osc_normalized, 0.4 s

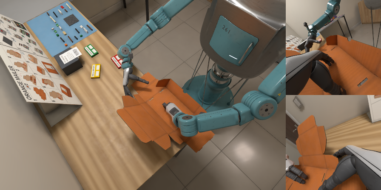R 569 -160 49, -23 90 -38, 94 11 -32, 96, tips 15 -12 123, 21 106 124, 4 106 126. L 511 45 17, -18 -3 -98, 4 100 -3, 86, tips 13 5 123, 21 -95 126, 4 -95 124. Base. Camera 801 225 892, -24 -38 -89, -77 63 -6

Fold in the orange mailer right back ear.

[-0.310, 0.130, 0.195, -0.137, 0.148, -0.075, -1.00, 0.000, 0.000, 0.000, 0.000, 0.000, 0.000, 0.000, 0.000, 0.000, 0.000, 0.000, 0.000, 0.000, 0.000, 0.000, -0.71, 0.000, 0.000, 0.000, 0.000, 0.000, 0.000, 0.000, 0.000, 0.000, 0.000, 0.000, 0.000]
